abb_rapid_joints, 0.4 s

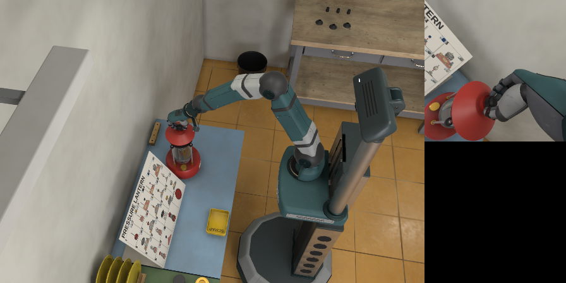R joints 16 26 110 6 -16, 612 -149 322, -1 -17 -98, 100 -5 0, 25, tips 15 24 124, 21 65 126, 4 65 125. Torso joints 785. Base. Camera 280 920 1763, 10 -57 -81, -99 -16 0
MoveAbsJ [15.6,25.8,109.9,6.2,-16.3], vmax, fine, tool0;
g_MoveTo 25.5;
Set_thumb [15.1,24.2,124.5];
Set_index [21.0,64.7,125.8];
Set_middle [4.2,64.5,125.3];
Set_torso [785.2];
Set_base [0.0,0.0,0.0];

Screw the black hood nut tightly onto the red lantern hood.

MoveAbsJ [15.7,25.9,109.7,6.8,-13.6], vmax, fine, tool0;
g_MoveTo 6.8;
Set_thumb [16.9,48.5,117.3];
Set_index [20.2,50.3,120.4];
Set_middle [4.1,58.3,122.4];
Set_base [0.1,0.0,0.0];
